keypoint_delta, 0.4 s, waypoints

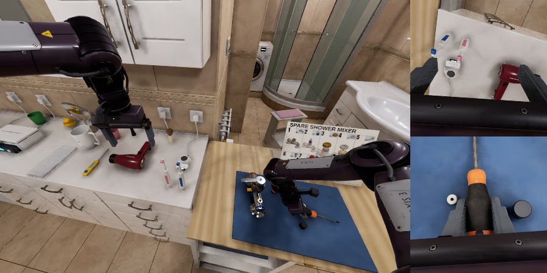R 434 693 282, 63 76 -16, -25 0 -97, 32. L -227 330 344, 0 100 0, -100 0 0, 110. Base. Camera 731, 0 66 75, 100 0 0

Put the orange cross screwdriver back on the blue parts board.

R499510501497502496500502505 L500500500500500500500500500 B500500500
